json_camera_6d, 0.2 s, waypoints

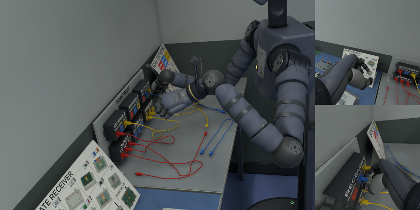R -38 -63 1954, -52 66 54, 31 -44 84, 10, tips 15 29 125, 15 65 125, 7 43 71, -10 41 64, -22 39 59. L 20 20 1282, -30 50 82, 91 -11 40, 11, tips 15 -29 124, 15 -65 126, 6 -44 74, -10 -40 66, -21 -39 60. Base. Camera 953, -15 -89 -43
{"right": {"position": [-0.038, -0.063, 1.954], "rotation": [-0.794, -0.608, -0.021, 0.312, -0.437, 0.844], "gripper": 0.010, "thumb": [0.015, 0.029, 0.125], "index": [0.015, 0.065, 0.125], "middle": [0.007, 0.043, 0.071], "ring": [-0.010, 0.041, 0.064], "little": [-0.022, 0.039, 0.059]}, "left": {"position": [0.020, 0.020, 1.282], "rotation": [-0.282, -0.862, 0.421, 0.912, -0.106, 0.395], "gripper": 0.011, "thumb": [0.015, -0.029, 0.124], "index": [0.015, -0.065, 0.126], "middle": [0.006, -0.044, 0.074], "ring": [-0.010, -0.040, 0.066], "little": [-0.021, -0.039, 0.060]}, "base": [0.000, 0.000, 0.000]}

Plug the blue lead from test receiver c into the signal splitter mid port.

{"right": {"position": [-0.031, -0.082, 1.943], "rotation": [-0.795, -0.606, -0.012, 0.313, -0.428, 0.848], "gripper": 0.013, "thumb": [0.015, 0.027, 0.124], "index": [0.015, 0.066, 0.125], "middle": [0.006, 0.044, 0.073], "ring": [-0.010, 0.041, 0.065], "little": [-0.021, 0.039, 0.059]}, "left": {"position": [0.020, 0.020, 1.282], "rotation": [-0.282, -0.862, 0.421, 0.912, -0.106, 0.395], "gripper": 0.010, "thumb": [0.015, -0.028, 0.124], "index": [0.015, -0.065, 0.126], "middle": [0.006, -0.043, 0.074], "ring": [-0.010, -0.040, 0.066], "little": [-0.021, -0.039, 0.060]}, "base": [0.000, 0.000, 0.001]}
